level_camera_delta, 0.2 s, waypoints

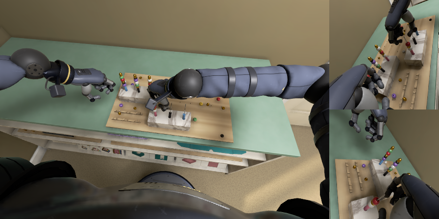R -27 475 302, -5 100 -4, -61 0 79, 13, tips 17 27 106, 17 66 108, 7 43 74, -10 41 66, -22 39 60. L -227 448 318, 4 100 -6, -79 0 -61, 10, tips 18 -29 106, 18 -65 108, 7 -44 74, -10 -40 66, -21 -39 60. Base. Head 8 60. Camera 609, 0 86 50, 100 0 0

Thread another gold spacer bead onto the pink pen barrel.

R511473502500492500501t501499500i500500500m500500499r500500500l500500500 L500500500500500500501t500500500i500500500m500500500r500500499l500500500 B500500500
